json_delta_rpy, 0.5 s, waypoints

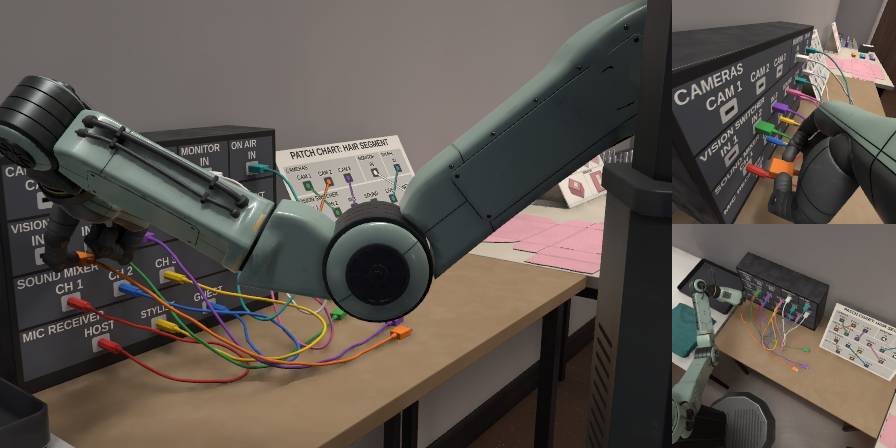R 181 683 964, 22 44 -87, 90 -43 2, 6, tips 21 38 128, 24 72 132, 8 54 76, -14 52 67. Base. Camera -597 243 1205, 96 15 -22, 16 -99 0

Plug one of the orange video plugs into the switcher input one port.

{"arm": {"position": {"x": 12.7, "y": 32.7, "z": -7.8}, "rotation": {"roll": -1.0, "pitch": 0.5, "yaw": -8.0}, "grip": 0.00, "thumb": {"thumb_x": 2.5, "thumb_y": 19.9, "thumb_z": -9.9}, "index": {"index_x": 3.6, "index_y": -18.5, "index_z": -11.2}, "middle": {"middle_x": 0.0, "middle_y": -0.8, "middle_z": -0.5}, "ring": {"ring_x": 0.0, "ring_y": -1.1, "ring_z": 1.1}}, "base": {"forward": 0.2, "left": 0.0, "turn_left": 0.0}}
